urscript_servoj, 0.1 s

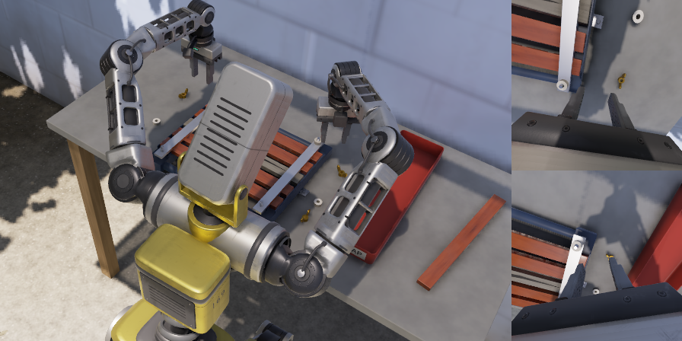R joints 126 10 -124 69 -47 83 15, 509 -67 926, 0 0 -100, 50 -87 0, 44. L joints -49 141 39 63 127 -87 6, 528 371 927, 0 0 -100, 5 100 0, 44. Torso joints 238. Base. Camera -589 -440 1992, 60 33 -73, 52 -85 4
servoj([2.2031, 0.1799, -2.1616, 1.2004, -0.8212, 1.4456, 0.2565]) # right
rq_move(153) # right
servoj([-0.8483, 2.4677, 0.6758, 1.0955, 2.2239, -1.5149, 0.0978]) # left
rq_move(153) # left
set_torso([0.238])
set_base([0.000, 0.000, 0.0000])

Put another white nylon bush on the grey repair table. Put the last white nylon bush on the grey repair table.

servoj([2.1909, 0.0694, -2.2035, 1.0959, -0.7520, 1.4363, 0.6054]) # right
servoj([-0.8814, 2.5266, 0.7436, 1.1450, 2.2218, -1.4942, 0.2178]) # left
set_base([0.000, 0.000, -0.0001])
